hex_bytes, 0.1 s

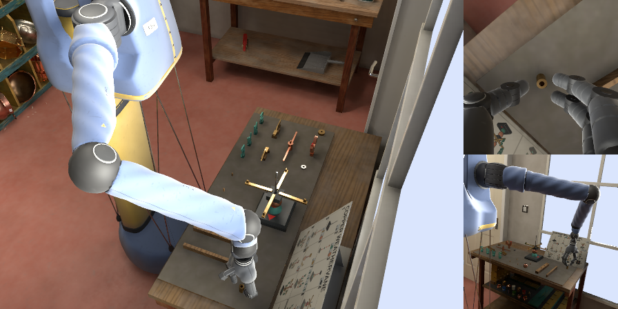R -2 1349 711, -3 100 6, -48 -7 88, 34, tips 0 -29 176, 15 27 178, -15 28 178. Base. Camera 1413, -2 72 70, 100 3 0

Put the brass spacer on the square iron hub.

7FF7FC84B800800800C69800800800800800800800800800800800800
